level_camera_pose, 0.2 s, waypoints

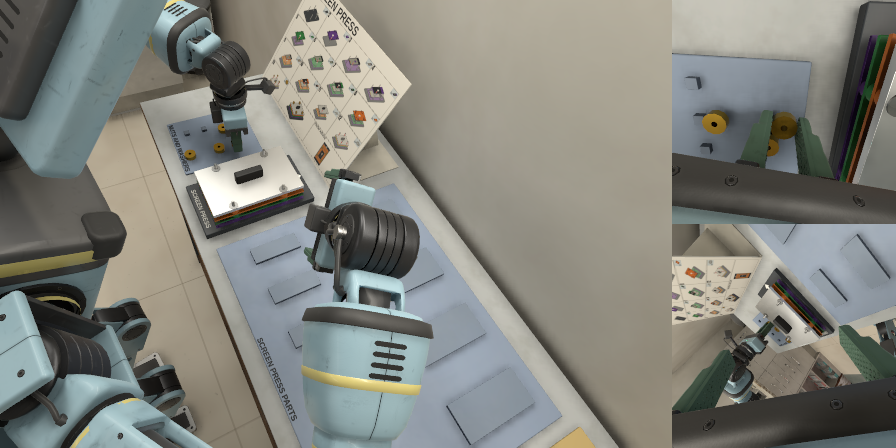R 35 530 364, -22 73 65, -20 62 -76, 110. L -155 750 707, 0 100 0, 28 0 -96, 25. Base. Camera 1631, 9 83 55, 99 -10 0
R509633341478573565480562424110 L461688427500600500528500404025 B500500500

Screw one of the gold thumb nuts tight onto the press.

R509632341 L461683424501600500539500408020
